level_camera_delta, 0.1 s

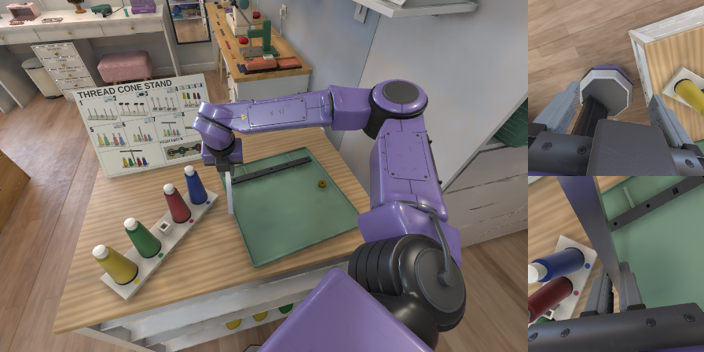R -103 479 456, -2 96 28, 100 0 9, 13. L -459 411 14, 0 100 0, 23 0 97, 94. Base. Camera 639, 0 74 67, 100 0 0

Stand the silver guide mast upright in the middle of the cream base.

R475488479513481503487 L500500500 B500500500
